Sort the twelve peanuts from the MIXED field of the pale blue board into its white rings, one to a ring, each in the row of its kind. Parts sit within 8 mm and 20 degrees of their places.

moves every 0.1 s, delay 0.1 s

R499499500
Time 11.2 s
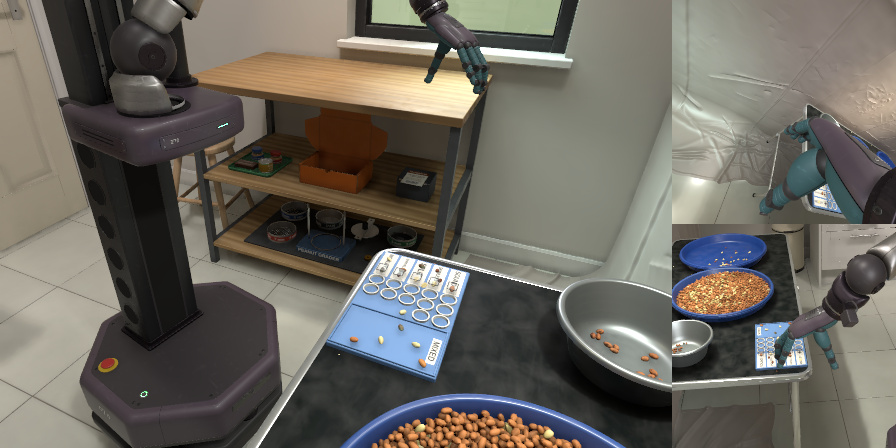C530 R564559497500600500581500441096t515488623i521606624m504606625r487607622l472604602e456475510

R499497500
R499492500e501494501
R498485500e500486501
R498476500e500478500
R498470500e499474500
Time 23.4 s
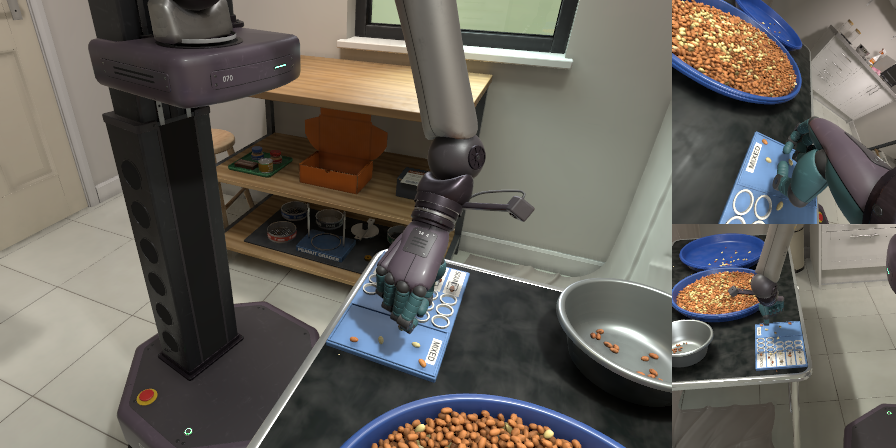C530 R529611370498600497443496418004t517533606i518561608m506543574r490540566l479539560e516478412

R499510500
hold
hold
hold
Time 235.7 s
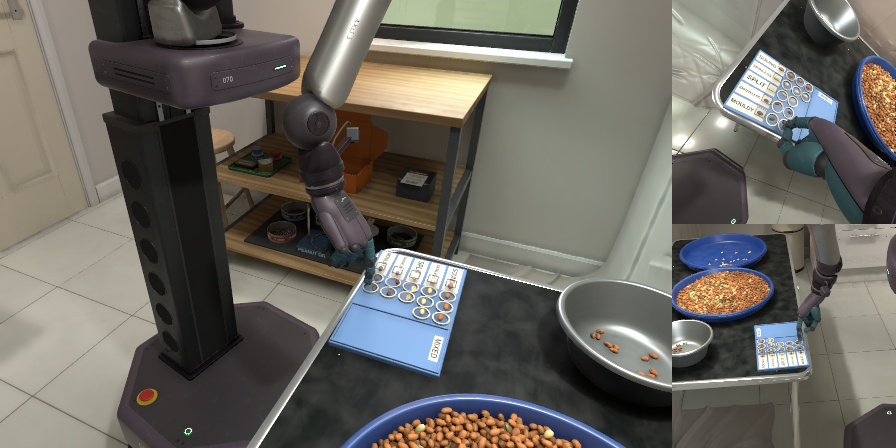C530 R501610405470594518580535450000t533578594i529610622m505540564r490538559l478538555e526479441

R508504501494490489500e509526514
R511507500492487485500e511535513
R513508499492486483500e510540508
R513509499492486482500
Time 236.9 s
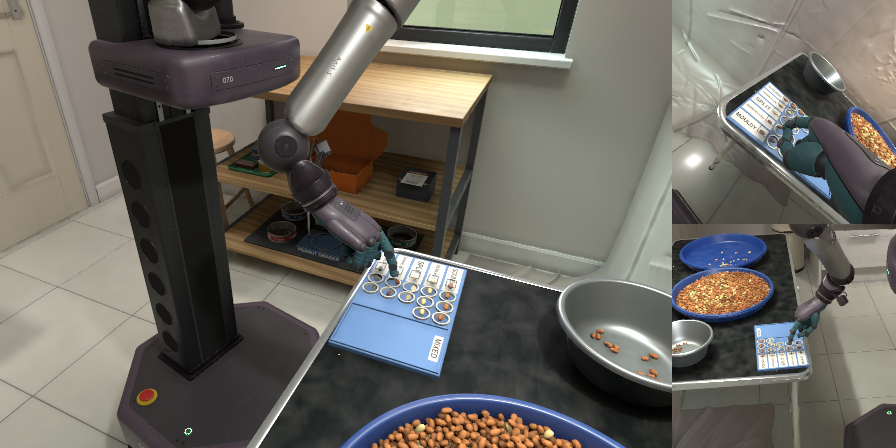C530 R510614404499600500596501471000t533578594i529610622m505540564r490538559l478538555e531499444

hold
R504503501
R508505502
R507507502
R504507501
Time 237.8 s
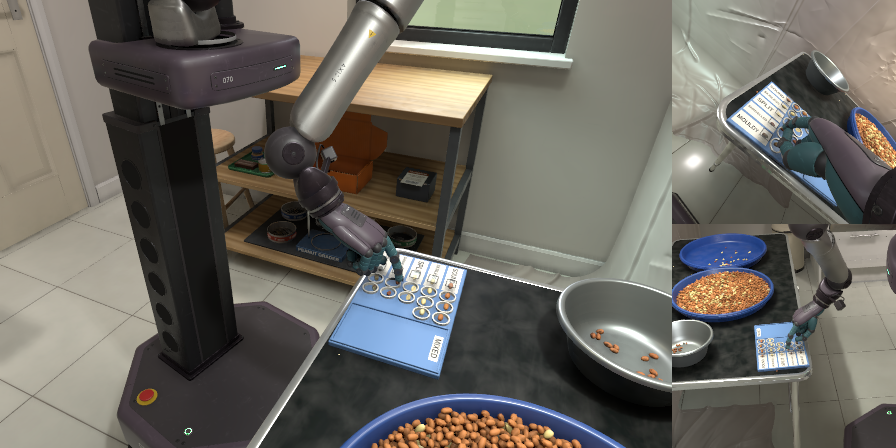C530 R512617405499600500596501471000t533578594i529610622m505540564r490538559l478538555e531500445

hold
R498500500
R497500500i500500499
R496500500
R496500500
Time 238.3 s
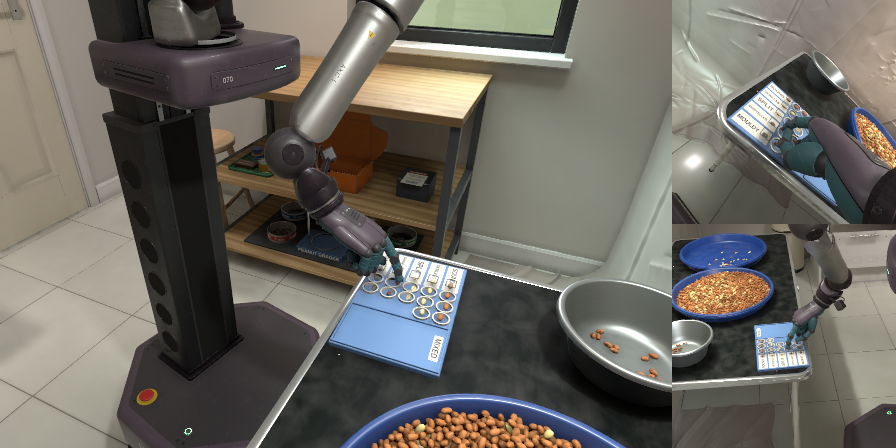C530 R512617405499600500596501471000t533578594i529610621m505540564r490538559l478538555e531500444

R496500499i500499500
R496499499
R496499499i500500501
R496499500
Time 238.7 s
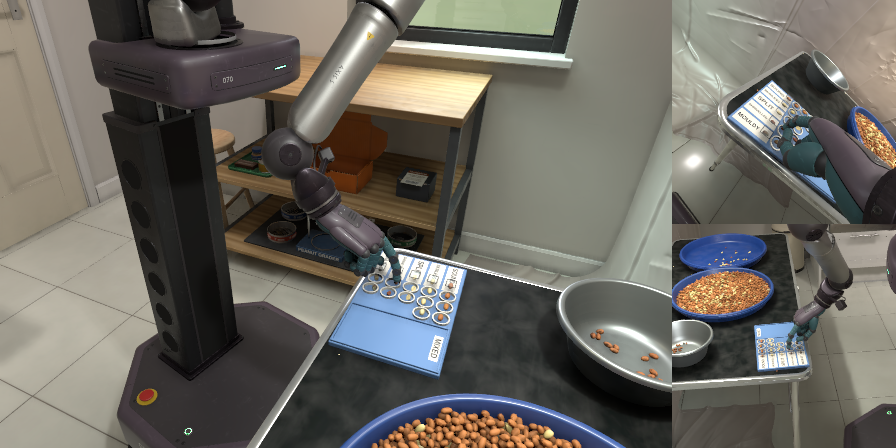C530 R511617404499600500596500471000t533578594i529610621m505540564r490538559l478538555e531501444

R496500500i500499501
R496500500
hold
R497499500
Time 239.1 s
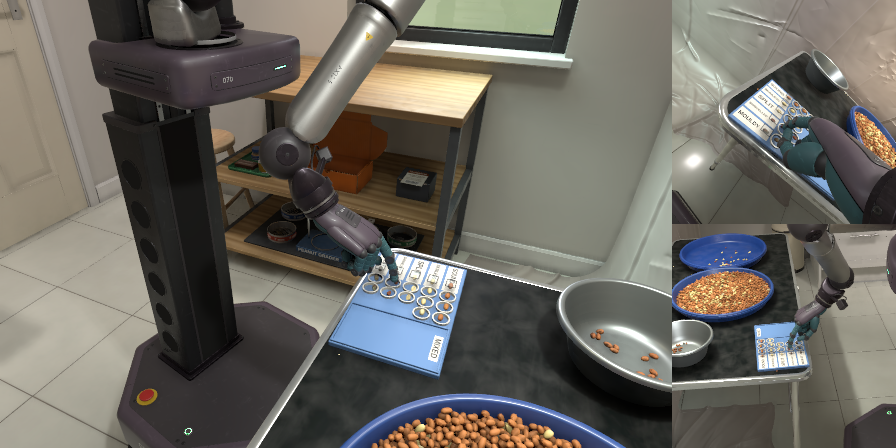C530 R510617404499600500596501471000t533578594i529610622m505540564r490538559l478538555e531501443

hold
R498498500i500501500
R499496500
R500494500
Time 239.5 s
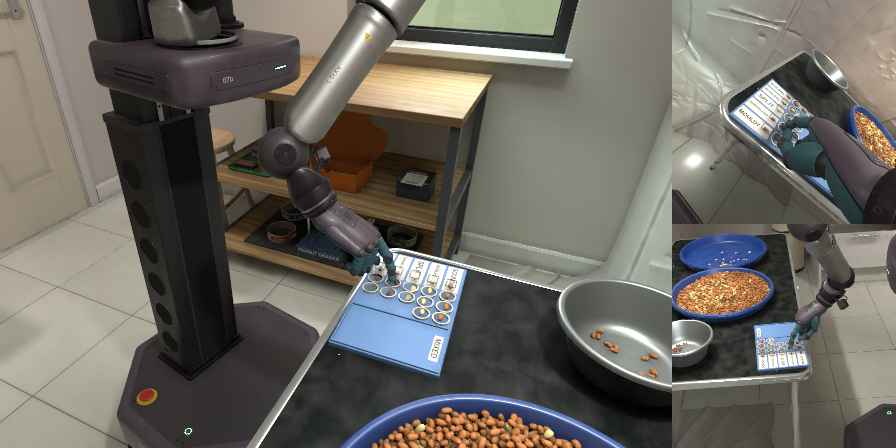C530 R509617405499600500596501471000t533578594i529610622m505540564r490538559l478538555e531501443

R500493500
R500493499501500501500
R501492494502499505500e499486504
R504490487504497511500e497478504
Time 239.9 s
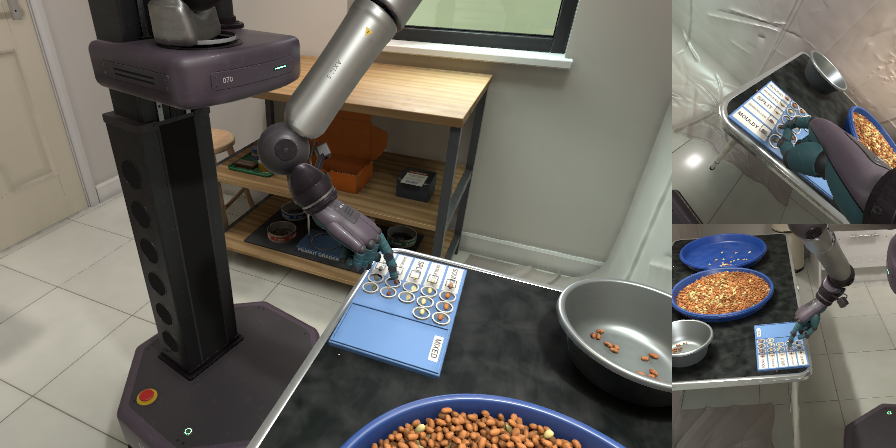C530 R510614404499600500596501471000t533578594i529610622m505540564r490538559l478538555e531498444

R507488479505495518500
R510486473506494523500
R509486473505494522500
R507488476503495518500
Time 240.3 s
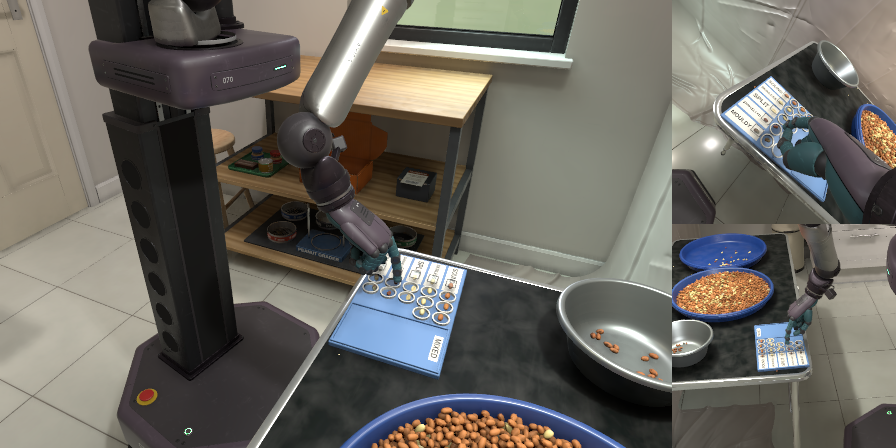C530 R512611399479598507595522477000t533578594i529610622m505540564r490538559l478538555e529487443

R504492485501497512500
hold
hold
R499499499
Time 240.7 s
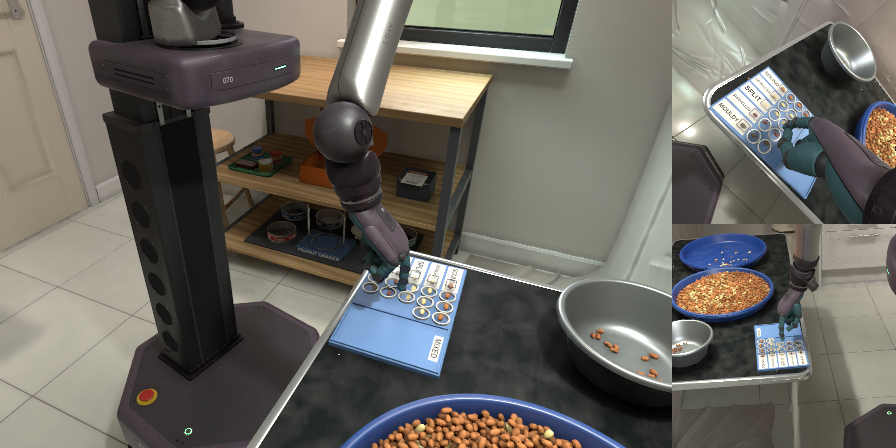C530 R513608394466594508592535480000t533578594i529610622m505540564r490538559l478538555e528483443

hold
hold
hold
R500504503500504500500
R501508505500507500500
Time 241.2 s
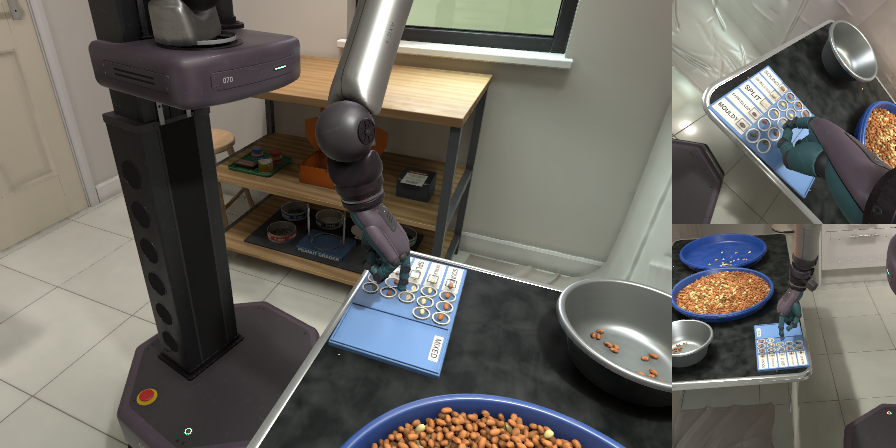C530 R513608393466594507591535480000t533578594i529610622m505540564r490538559l478538555e528483443

R502509505500507500500
R501507503
R500505502
R499503501
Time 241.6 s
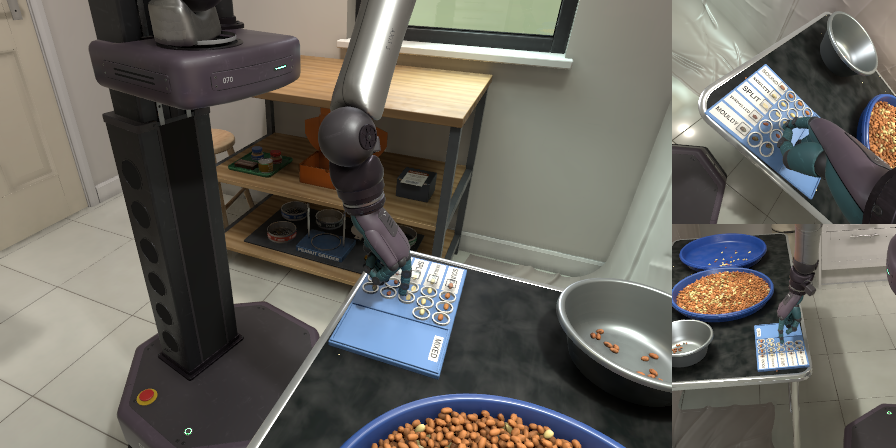C530 R513611395466594510590535474000t533578594i529610622m505540564r490538559l478538555e528485443

R499502501500502499500
R500501502500505499500
R500500503500507500500
R501500504500508500500
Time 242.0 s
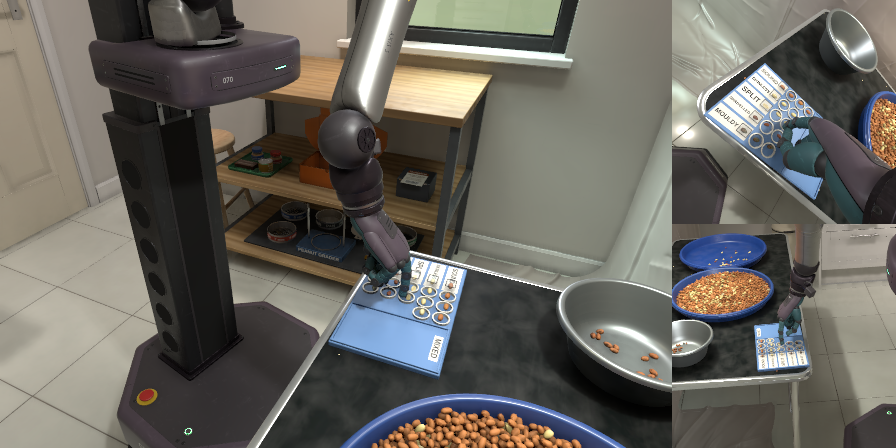C530 R514612396467594511589535471000t533578594i529610622m505540564r490538559l478538555e528485443

R501500504500508500500
R501501505500508500500
R501500504500508500500e500499505
R501500504500508500500
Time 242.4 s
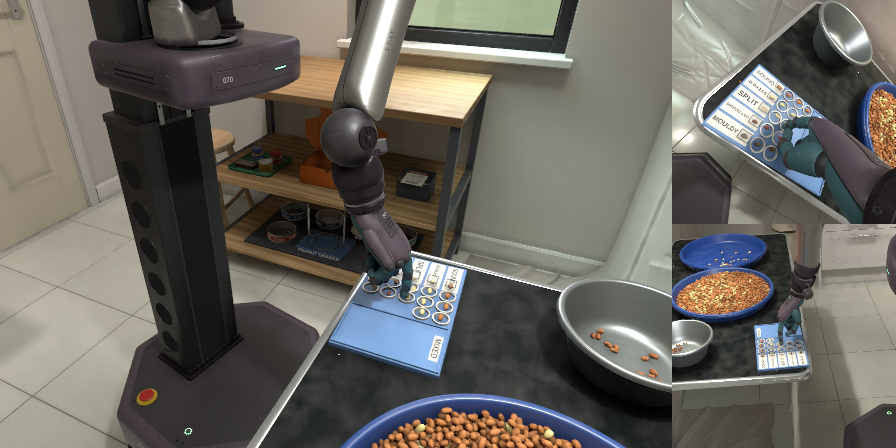C530 R514612397468594514586535463000t533578594i529610622m505540564r490538559l478538555e528484444

R501499504500508500500
R501499504500508500500
R501499504500508500500
R501500504500508499500
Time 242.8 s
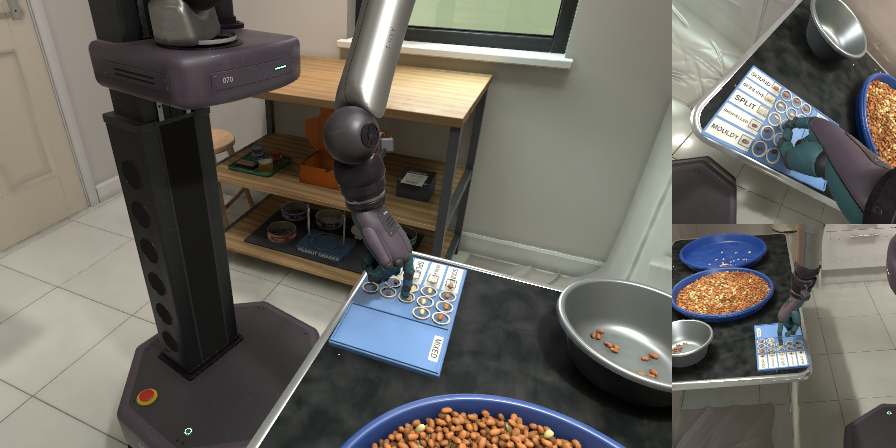C530 R515612399469594517582535454000t533578594i529610622m505540564r490538559l478538555e528483446

R501500503
R500500502500503500500
R499499500
R499498500
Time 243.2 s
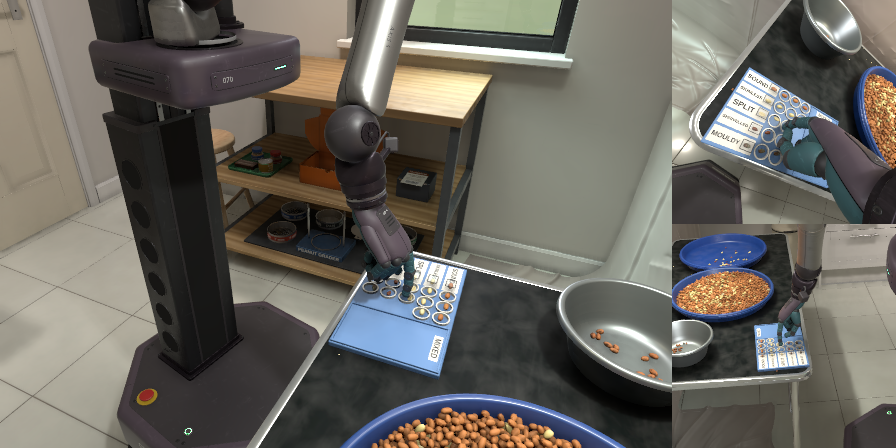C530 R516612400470594518579535450000t533578594i529610622m505540564r490538559l478538555e528482446

R498496500
R498494500
R498491500
R497490501500499499500
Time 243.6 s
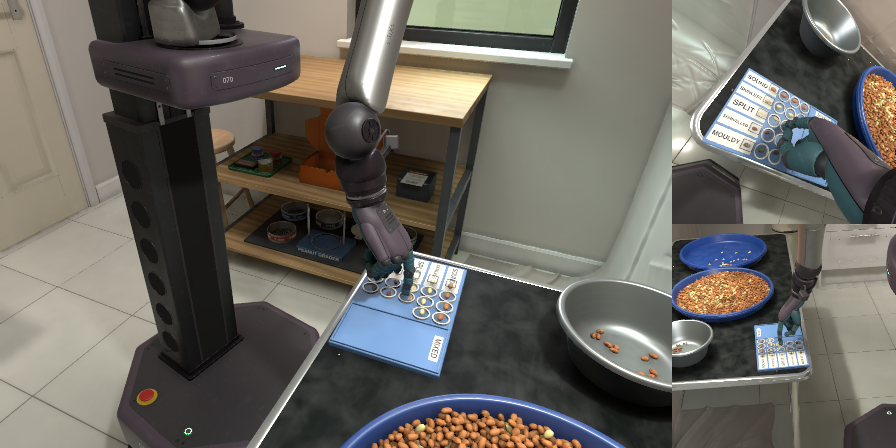C530 R515611400470594519579535450000t533578594i529610622m505540564r490538559l478538555e527481446

R490493507499493498500
R483497512498487496500e505512517
R479500515498484495500e507520518
R480500514498484495500
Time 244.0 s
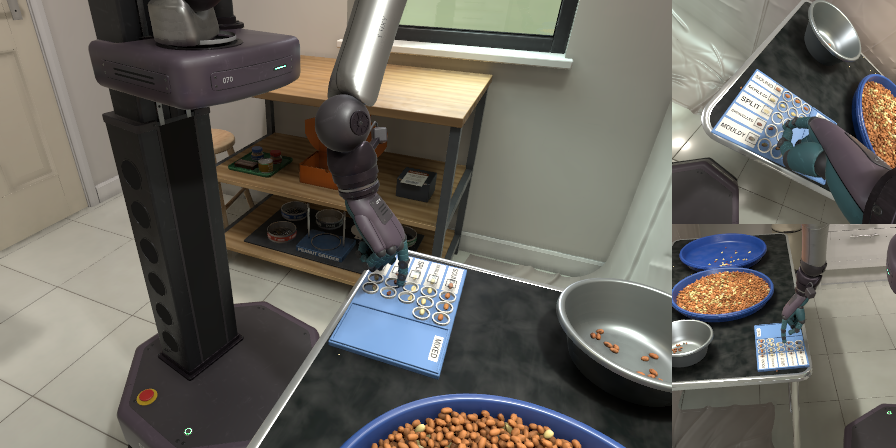C530 R512609403471595514585532459000t533578594i529610622m505540564r490538559l478538555e528482450

R486500509498489496500
R492500505499494498500
hold
hold
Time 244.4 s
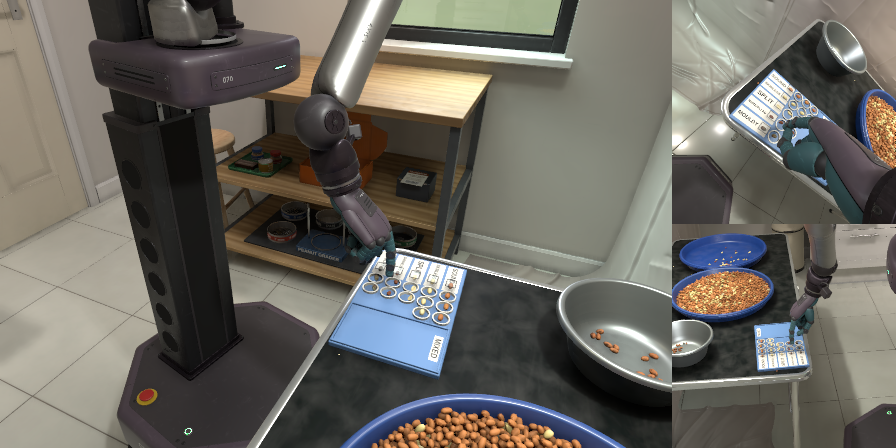C530 R509609405473596510590528467000t533578594i529610622m505540564r490538559l478538555e529486453

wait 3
R501504505500506500500
R502508510500511500500
R502509510500510500500
R501507507
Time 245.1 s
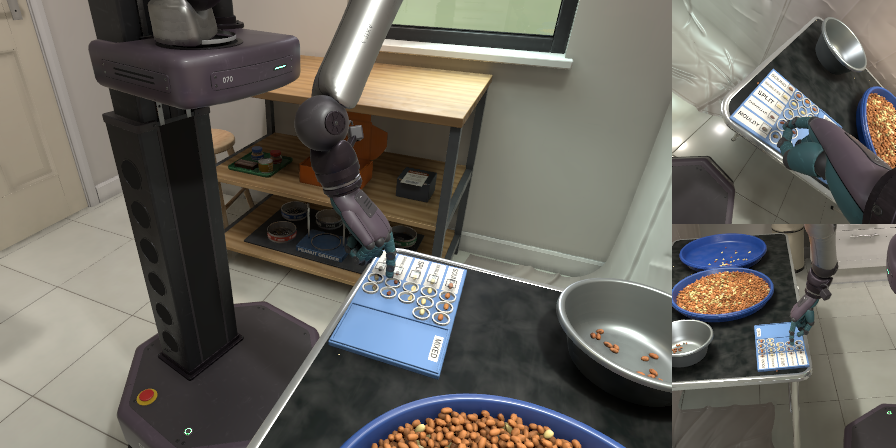C530 R509611407474596512587529461000t533578594i529610622m505540564r490538559l478538555e529486454

R500504502
R499503501
R500501501500502499500
R500501502500505499500
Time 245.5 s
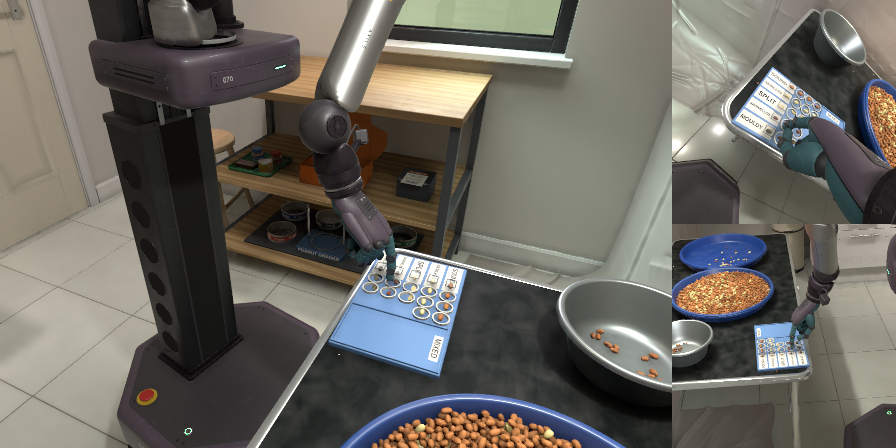C530 R509612408474596512586529458000t533578594i529610622m505540564r490538559l478538555e529487455

R501500503500507500500
R501500504500507500500
R501500504500507500500
R501500504500507500500
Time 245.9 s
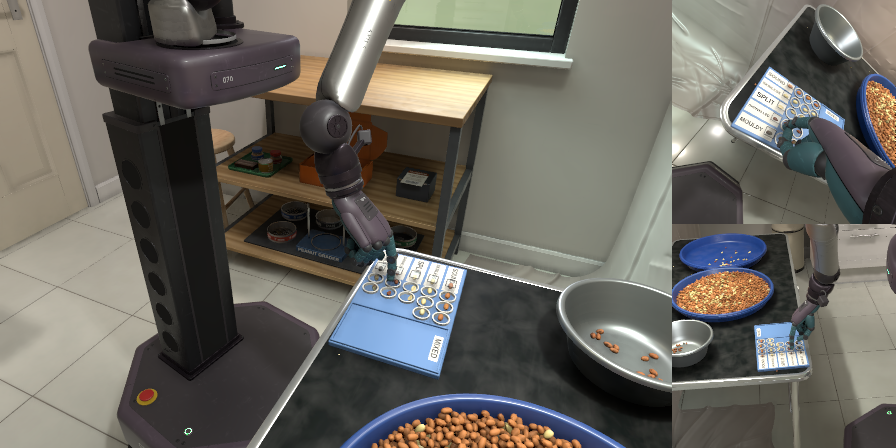C530 R510613409475596514583528452000t533578594i529610622m505540564r490538559l478538555e529486456

R502500503500507500500
R502500503500507500500e499497506
R502499503500507500500
R502499504500507500500
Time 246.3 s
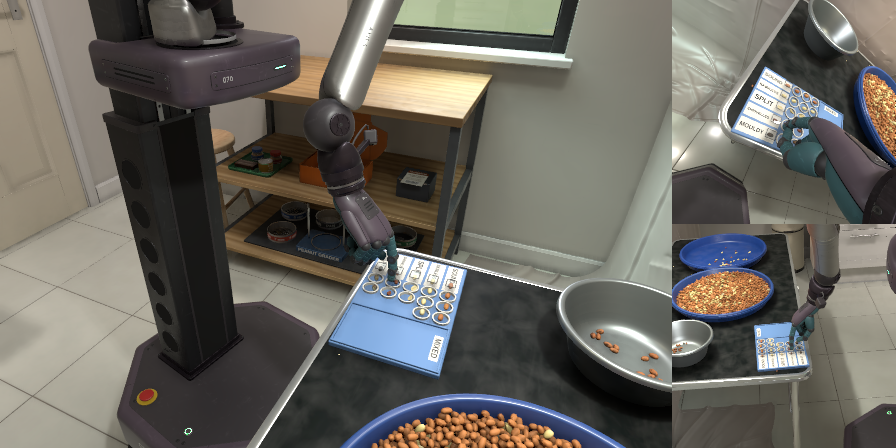C530 R511613410476596516579528446000t533578594i529610622m505540564r490538559l478538555e529485456

hold
hold
R499499500
R498498500
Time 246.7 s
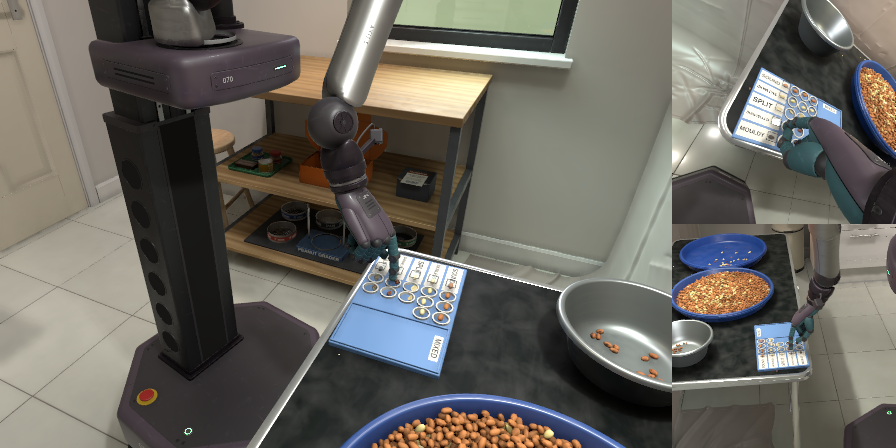C530 R512613411477596517576529441000t533578594i529610622m505540564r490538559l478538555e528484458

R498496500
R498494500
R498492500
R498491500500500499500
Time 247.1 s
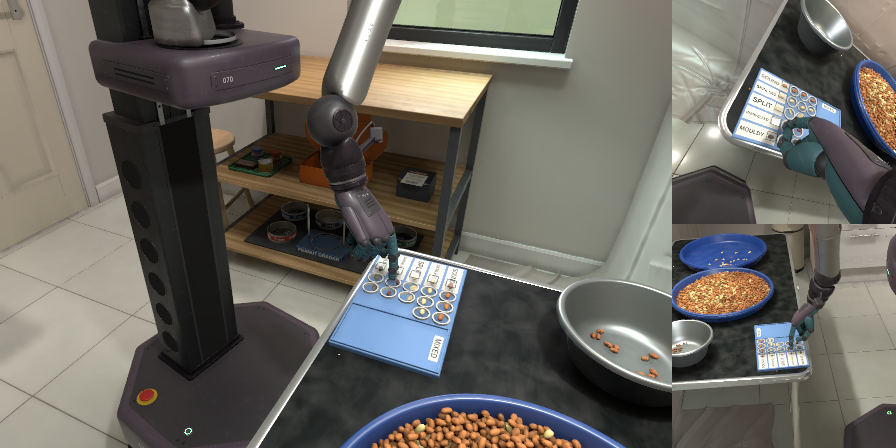C530 R511612411477596517576529441000t533578594i529610622m505540564r490538559l478538555e528482458

R493494496499496498500
R487498492498492496500
R479501485496487494500e509532496
R474503481495483492500e510545487
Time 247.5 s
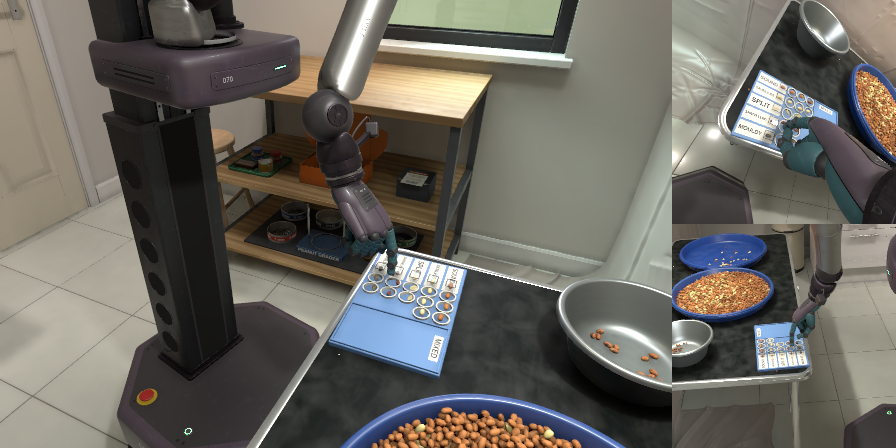C530 R509610410479597515579526445000t533578594i529610622m505540564r490538559l478538555e529486457

R472503478495480491500e509552478
R471504478495480490500e507552468
R476503480496483491500e504545469
R481502485498487493500
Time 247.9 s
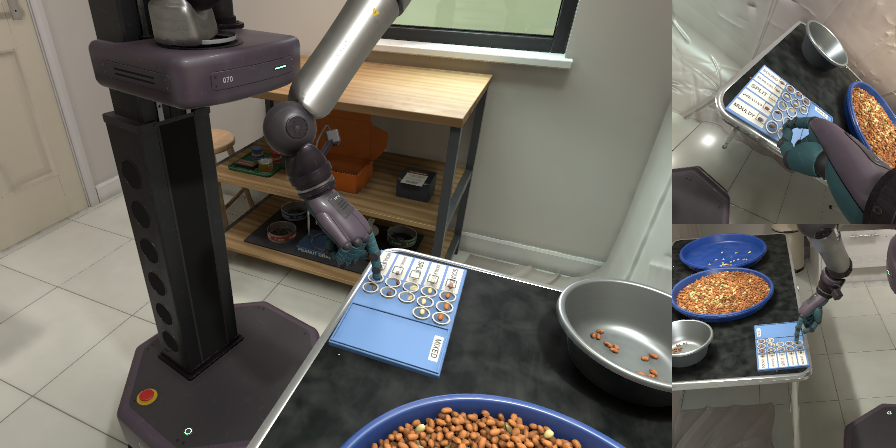C530 R502611403485599506590516460000t533578594i529610622m505540564r490538559l478538555e531498452

R489501492499492496500
hold
R497500499
hold
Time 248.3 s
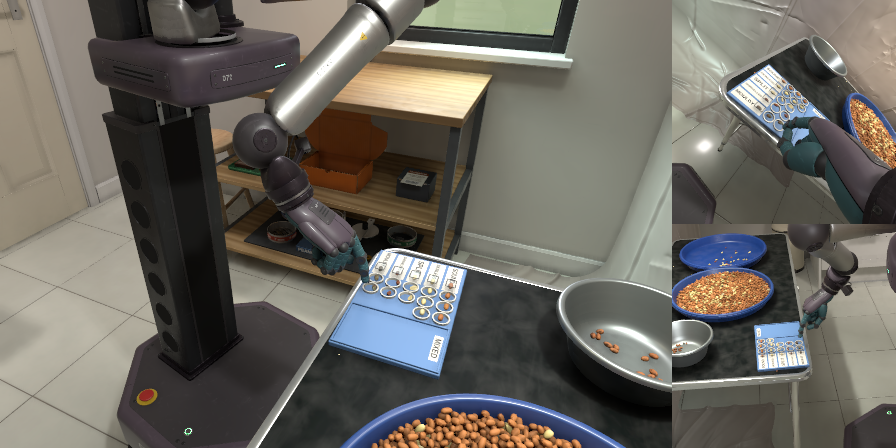C530 R497612400491600503595510471000t533578594i529610622m505540564r490538559l478538555e531507445

hold
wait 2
R515502505499500497500
R530505511498500494500
R540506515498500493500e500491524
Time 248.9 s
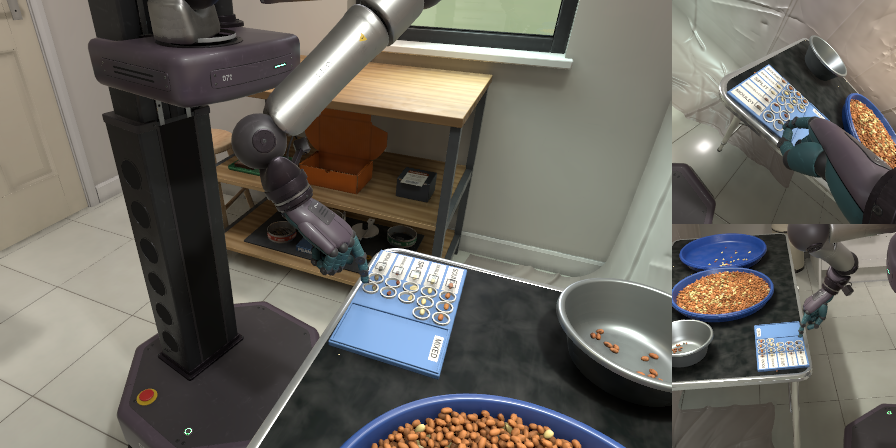C530 R500612400492600502595508471000t533578594i529610622m505540564r490538559l478538555e531505447

R538506515498500493500
R526506510
R513506504
R504506501
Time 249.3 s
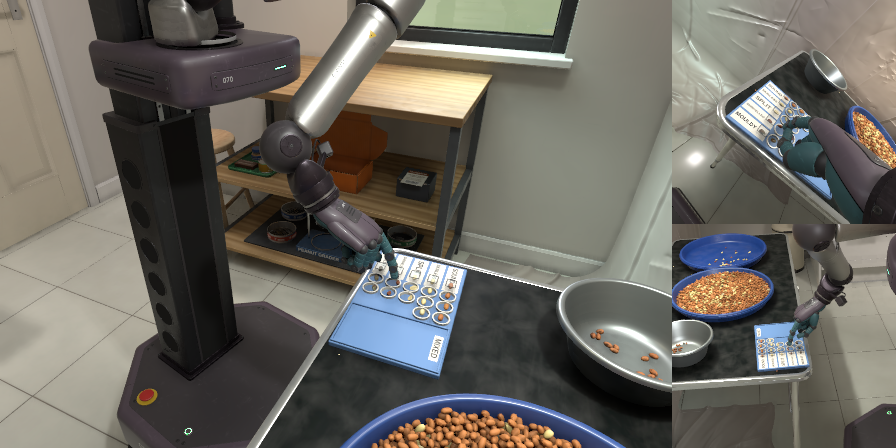C530 R511614404498600500596502471000t533578594i529610622m505540564r490538559l478538555e532504452

R500505500
R499504500
hold
hold
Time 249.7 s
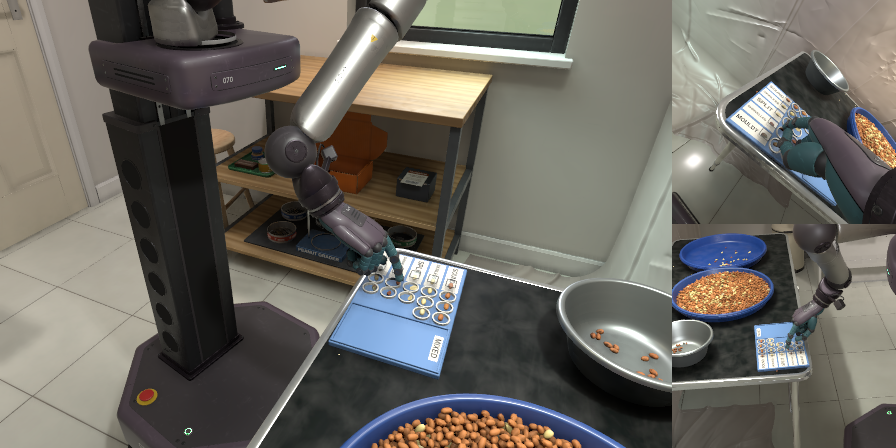C530 R512616404499600500596501471000t533578594i529610622m505540564r490538559l478538555e532505452

hold
hold
Ri500499499
R498500499
R497500499
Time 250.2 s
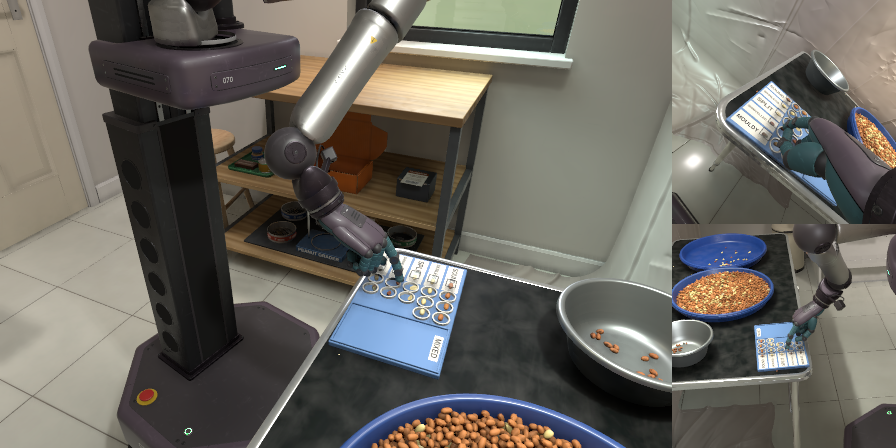C530 R512617404499600500596501471000t533578594i529610621m505540564r490538559l478538555e532505452

R496500499i500499500
R495500500
R495500500
R495500500i500498501
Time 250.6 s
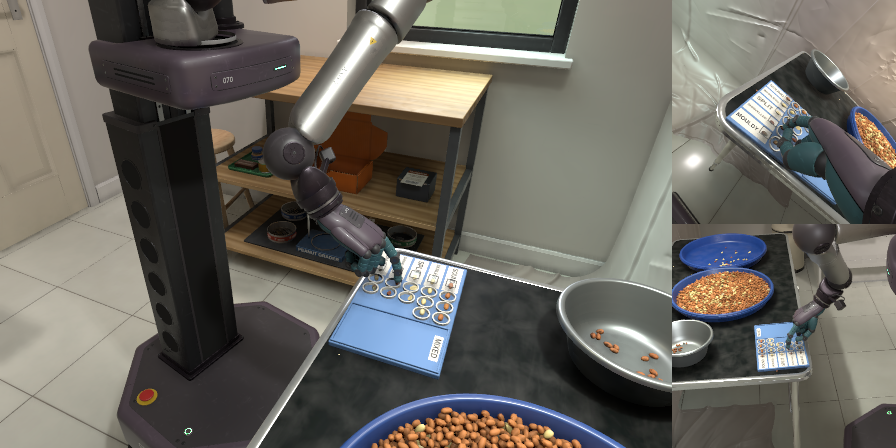C530 R511617404499600500596501471000t533578594i529610621m505540564r490538559l478538555e532506452

R495500500
R495499499
R495500499
R495500499
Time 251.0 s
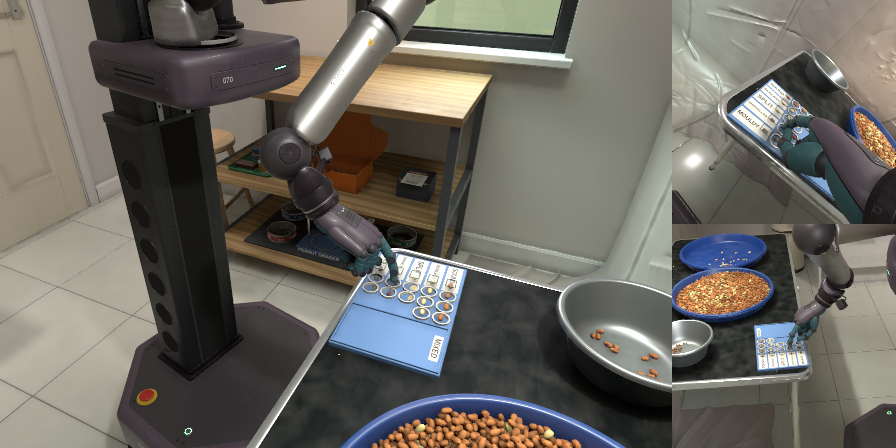C530 R510617404499600500596501471000t533578594i529608621m505540564r490538559l478538555e532506451

R495500500i500502500
R496499500i500500501
R496499500i500501500
hold
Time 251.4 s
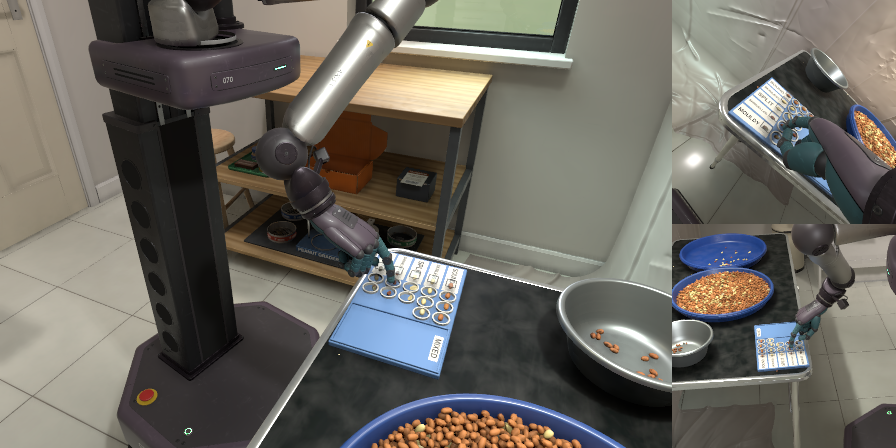C530 R509617404499600500596501471000t533578594i529609622m505540564r490538559l478538555e532507450

R498498499
R499496499
R499494500
R499493500
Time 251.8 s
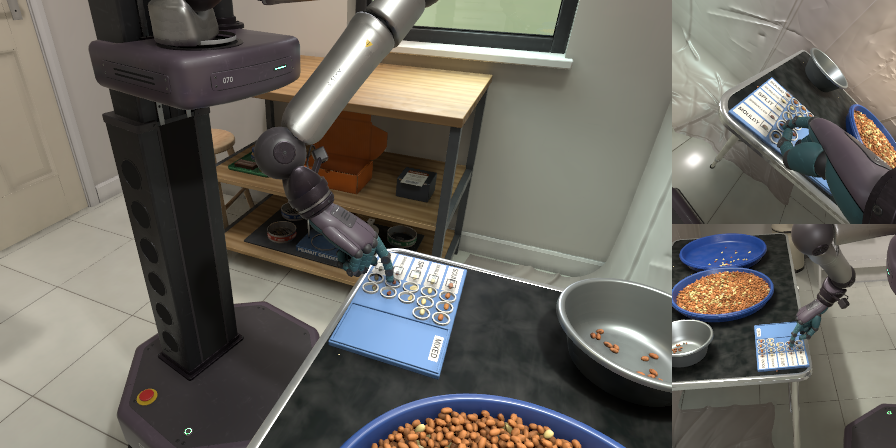C530 R508616404499600500596501471000t533578594i529610621m505540564r490538559l478538555e532507450

R499492500501500501500
R499492500502501505500
R500491500504502511500e498476511
R502488500506503518500e496461515
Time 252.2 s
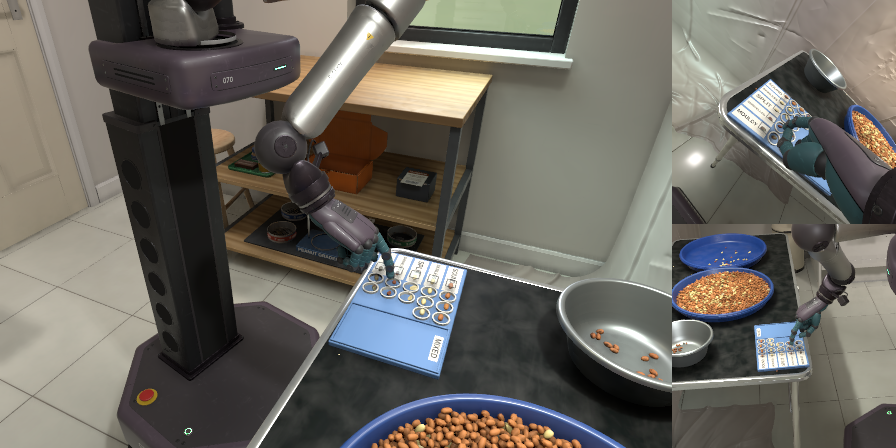C530 R508614404496600501595504470000t533578594i529610621m505540564r490538559l478538555e531502451

R502486499507503522500e494454513
R502486498507503522500e492456506
R501488497505502518500
hold
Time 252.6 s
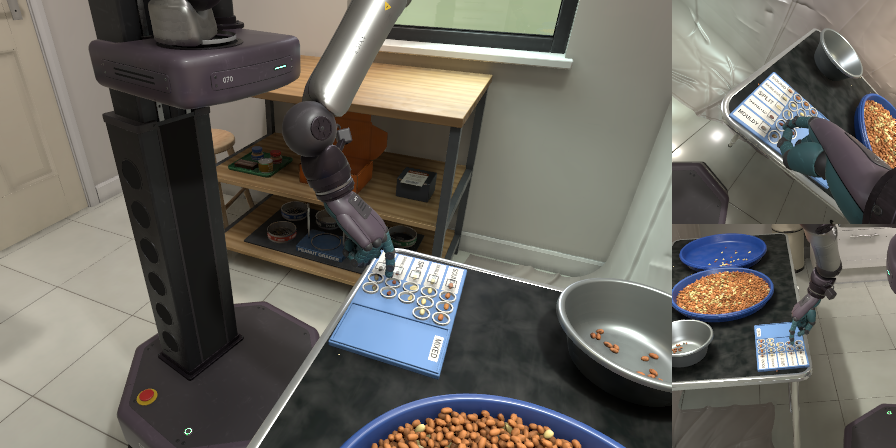C530 R508610405476597509591525468000t533578594i529610621m505540564r490538559l478538555e530491454

R500496498501501505500
hold
hold
hold
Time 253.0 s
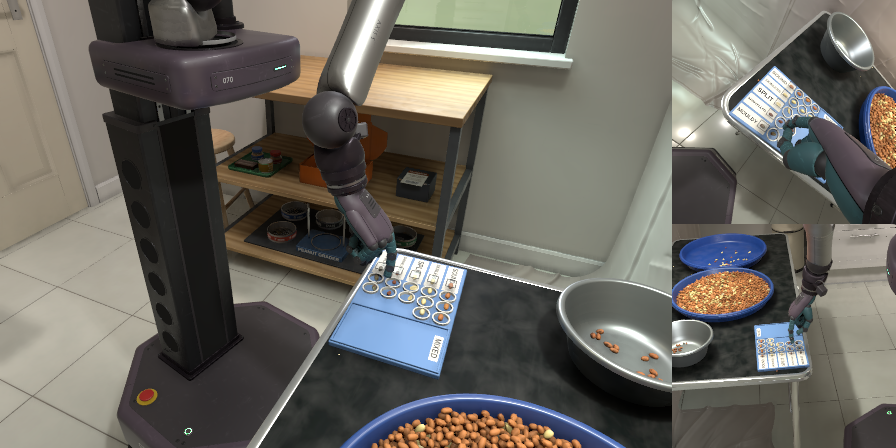C530 R508608404467594512588535468000t533578594i529610621m505540564r490538559l478538555e529486454

hold
hold
R492505507497501491500
R484510513494502483500
R479513516492503478500e508551504
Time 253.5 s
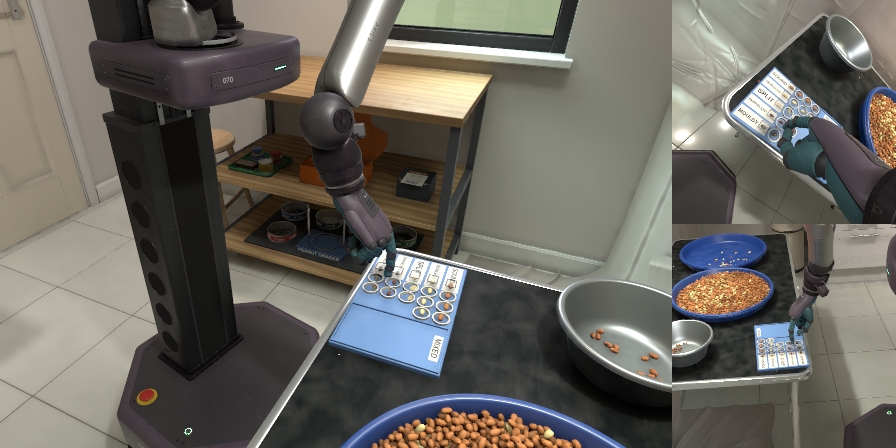C530 R508609405472595511589530467000t533578594i529610621m505540564r490538559l478538555e529486454

R481512513491503479500
R486509507493502485500
R492507502
R496506500
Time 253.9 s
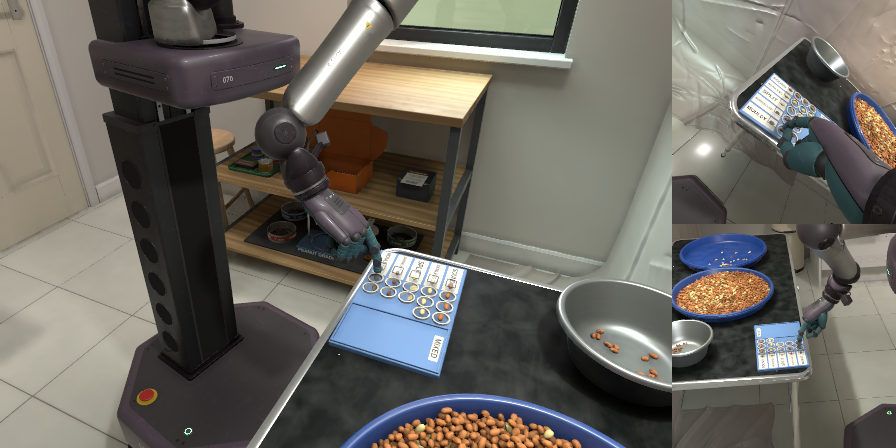C530 R503614409493600503592507463000t533578594i529610621m505540564r490538559l478538555e531503455

R498505500
R499504500500500499500
hold
R499501500
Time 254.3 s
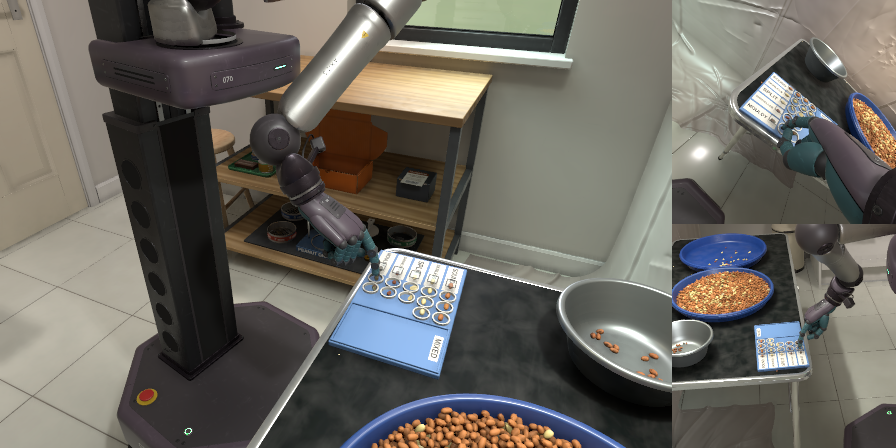C530 R503615409494600502592506462000t533578594i529610621m505540564r490538559l478538555e532505455

hold
hold
R499500500
R499501500
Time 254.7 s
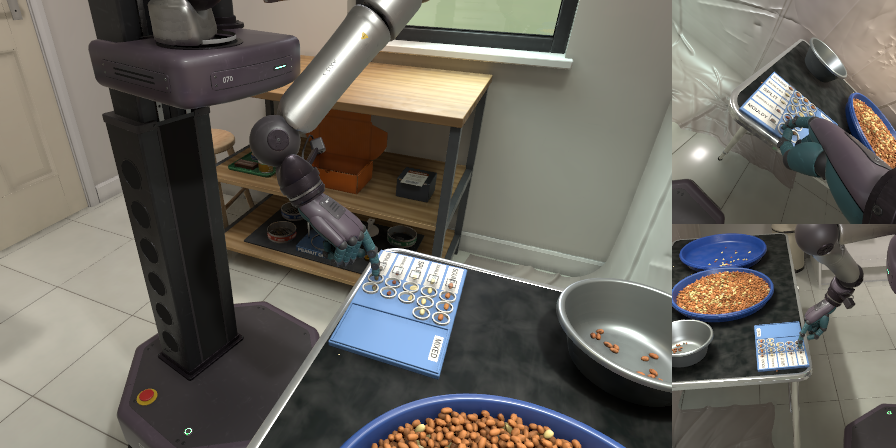C530 R503615409495600502592506462000t533578594i529610621m505540564r490538559l478538555e532505454

hold
hold
hold
hold
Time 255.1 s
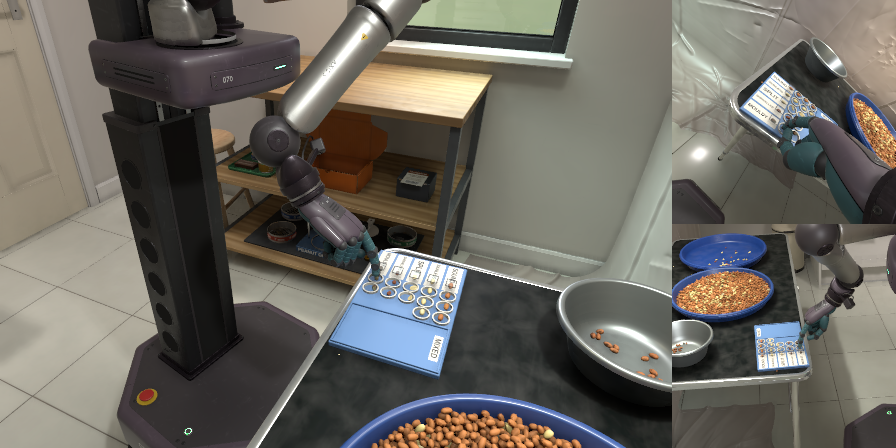C530 R503616409495600502592506462000t533578594i529610621m505540564r490538559l478538555e532506454

R500500499
R501500499
hold
R501499499
R501499499
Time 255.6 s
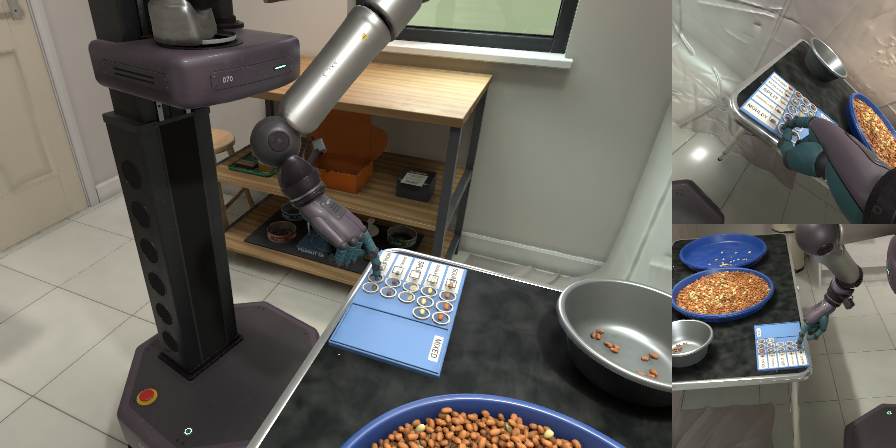C530 R503616409495600502592506462000t533578594i529610621m505540564r490538559l478538555e532505454

Ri499500500
R500500500
R499499500
R499498500
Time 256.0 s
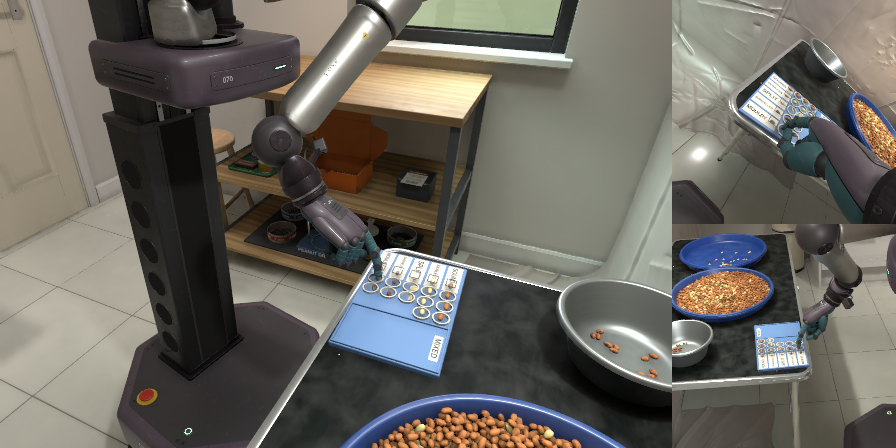C530 R504615409495600502592506462000t533578594i528610621m505540564r490538559l478538555e532505454

R499496500
R499495500
R499494500
R500494500
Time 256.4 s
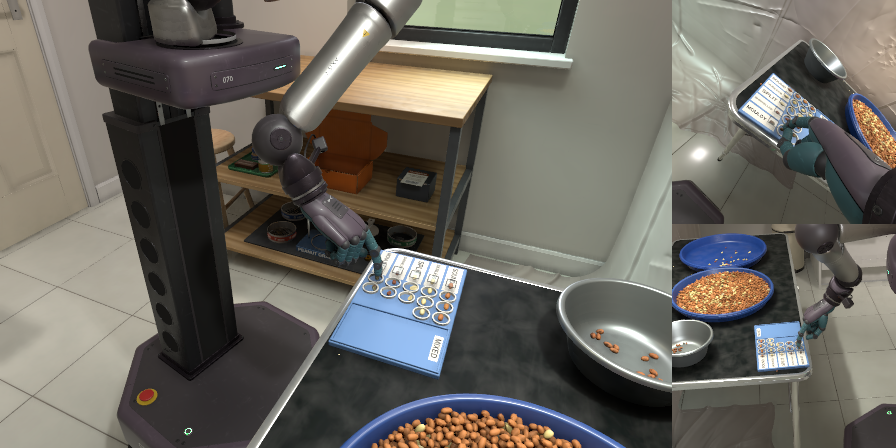C530 R504615409495600502592506462000t533578594i528610621m505540564r490538559l478538555e532504455

R504494499501503503500i501500500
R509494498502507506500
R516493497504512509500
R520492496506515511500e492452503
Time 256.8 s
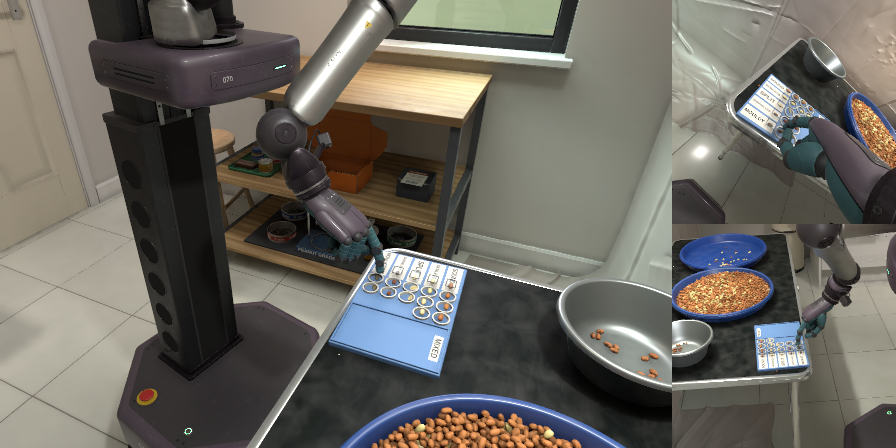C530 R505613409492600504591509460000t533578594i529610621m505540564r490538559l478538555e531499456

R524491495507517512500
R525491494507517512500
R522492494506515510500
R517493494505511508500
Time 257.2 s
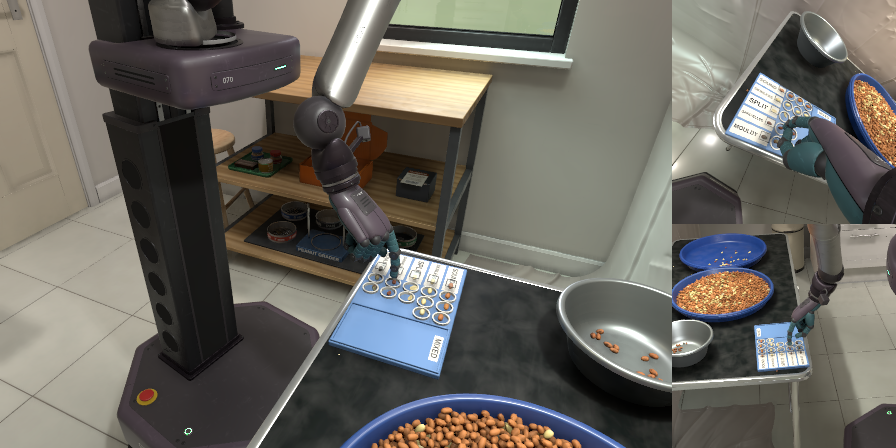C530 R513610408480597515579525444000t533578594i529610621m505540564r490538559l478538555e527480453

R510495496
R504497497501503502500
hold
R499499500
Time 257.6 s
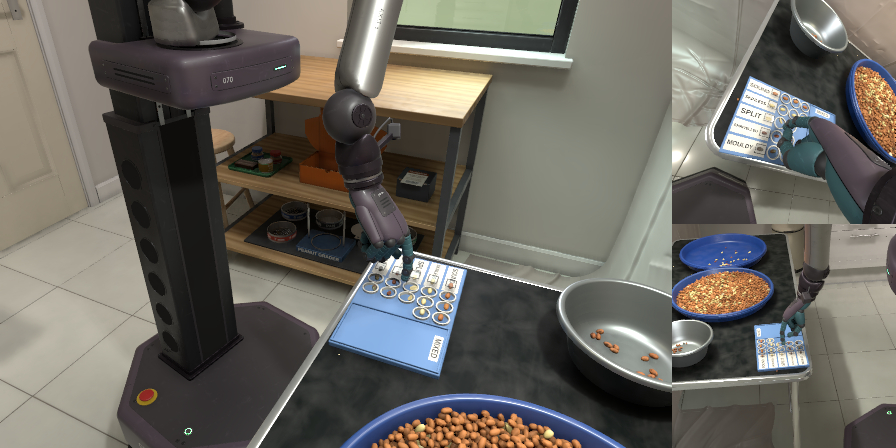C530 R516609407476595520573531439000t533578594i529610621m505540564r490538559l478538555e525474449

hold
hold
hold
R506505508500514500500
R512510516500525500500e501502515
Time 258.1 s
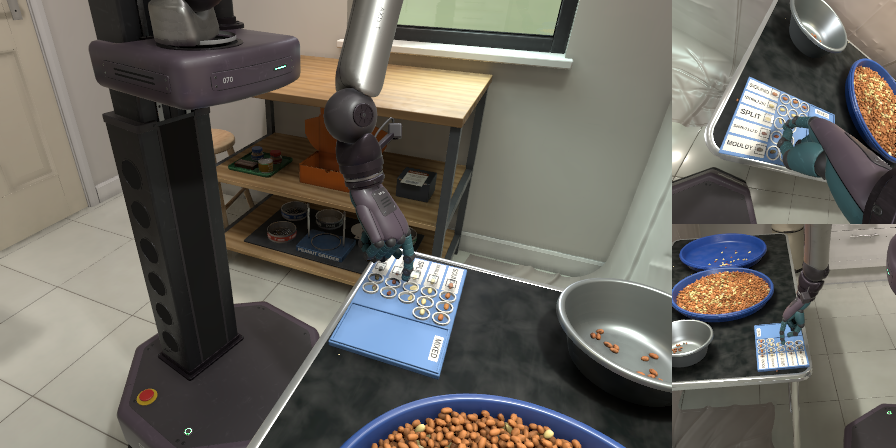C530 R517609407476595520572531438000t533578594i529610621m505540564r490538559l478538555e525474449

R512511516500524500500e502503515
R506508510e502505510
R502505504e501504503
R499502500500501500500e501503501
